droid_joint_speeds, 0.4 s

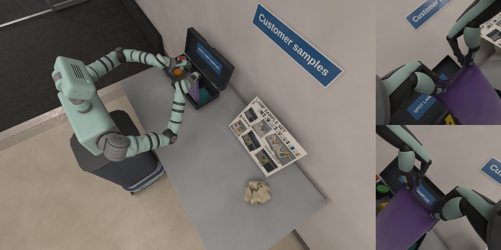R joints 55 15 -18 89 38 -77 46, 650 -43 277, 42 23 -88, 86 22 47, 0, tips 12 31 106, 17 43 106, 2 43 106. L joints 74 40 -56 89 47 -59 76, 652 40 279, 42 -24 -87, -85 23 -47, 0, tips 13 -31 106, 17 -42 105, 5 -43 107. Torso joints 294. Base. Camera 176 -659 1207, 24 37 -90, 82 -57 -2

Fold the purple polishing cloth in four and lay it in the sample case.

[0.00, 0.00, -0.05, -0.18, -0.13, 0.33, -0.12, 0.99, 0.000, 0.000, 0.000, 0.000, 0.000, 0.000, 0.000, 0.000, 0.000, -0.05, -0.09, -0.01, -0.19, -0.21, 0.22, -0.08, 1.00, 0.000, 0.000, 0.000, 0.000, 0.000, 0.000, 0.000, 0.000, 0.000, 0.000, 0.000, 0.000, 0.000]
